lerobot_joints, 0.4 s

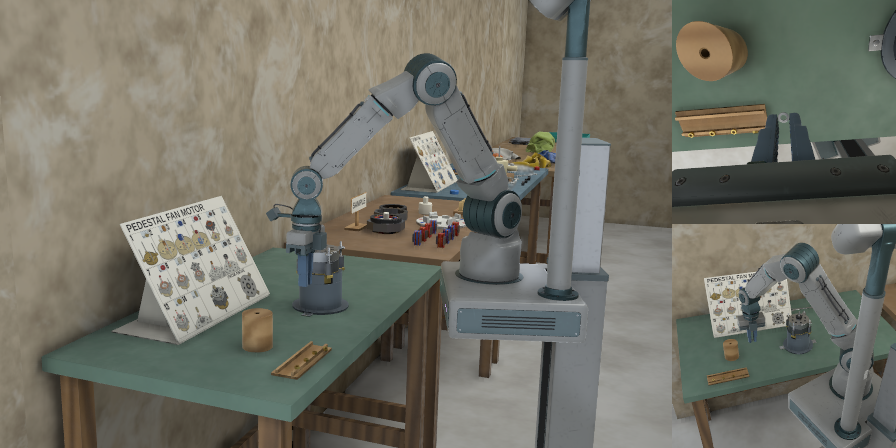R joints -43 29 -27 112 19 43 24, 496 173 962, 1 0 -100, -32 -95 -1, 12. Torso joints 549. Base. Camera 305 1854 1450, 7 -98 -21, -100 -7 1
{"j1.pos": -43.1, "j2.pos": 29.2, "j3.pos": -26.8, "j4.pos": 111.5, "j5.pos": 18.9, "j6.pos": 42.8, "j7.pos": 23.7, "grip.pos": 10, "t1.pos": 548.7, "forward.pos": 0.0, "left.pos": 0.0, "turn_left.pos": 0.0}

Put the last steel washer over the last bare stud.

{"j1.pos": -33.7, "j2.pos": 23.8, "j3.pos": -31.5, "j4.pos": 112.0, "j5.pos": 16.5, "j6.pos": 47.9, "j7.pos": 11.8, "grip.pos": 9, "t1.pos": 548.7, "forward.pos": 0.0, "left.pos": 0.0, "turn_left.pos": 0.0}
